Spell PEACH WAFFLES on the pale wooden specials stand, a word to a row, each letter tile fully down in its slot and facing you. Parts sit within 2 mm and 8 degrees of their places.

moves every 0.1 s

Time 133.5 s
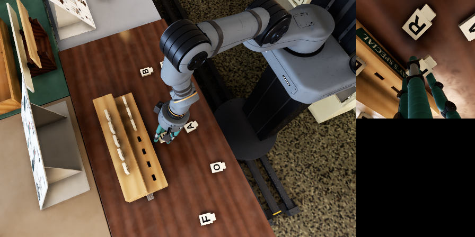C568 R483738327473595485584531544042e502609337

R488487499493501517500
R487487499493501517500
R487488499493501517500
R487488499494502517500
R486488499494502518500
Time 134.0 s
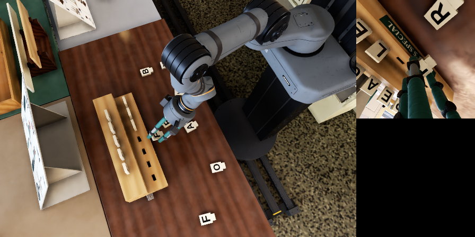C568 R476731327445580475571561536042e503616334

R486489498493501518500
R486490498493500518500e500538493
R486491499492501518500
R487493498492501518500
R487495498492501517500
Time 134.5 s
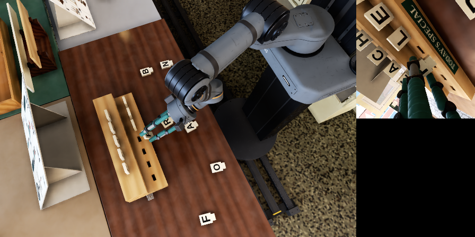C568 R469725327421551466545586524042e504635331

R488496498492500517500
R489497499492500517500
R491499499492501517500e523540505
R492501499492501517500e526537509
R494503499491501516500e525537514
